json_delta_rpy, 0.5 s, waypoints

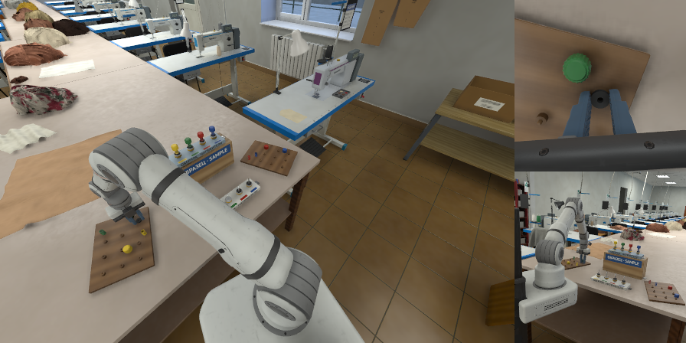R 572 366 24, 0 0 -100, 30 -95 0, 21. Base. Camera -5 113 730, 61 -32 -73, -46 -89 0

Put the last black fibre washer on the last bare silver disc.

{"arm": {"position": {"x": -2.5, "y": -9.8, "z": 25.2}, "grip": 0.08}, "base": {"forward": 0.2, "left": 0.0, "turn_left": 0.0}}
